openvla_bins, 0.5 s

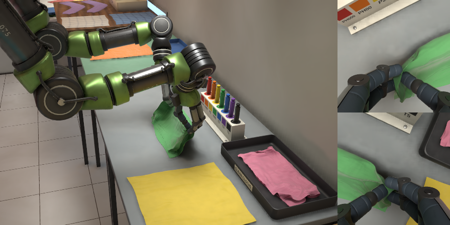R 70 45 1122, 22 83 51, 70 22 -67, 0, tips 0 -16 143, 12 -4 144, -12 -3 145. L 12 -39 1287, 22 84 50, -21 54 -81, 0, tips 0 17 143, 12 3 145, -12 2 145. Base. Camera 634, 0 -89 -46

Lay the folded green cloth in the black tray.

126 104 115 139 147 98 0 128 128 128 128 128 128 128 128 128 128 104 116 139 142 95 0 128 128 128 128 128 128 128 128 128 128 128 128
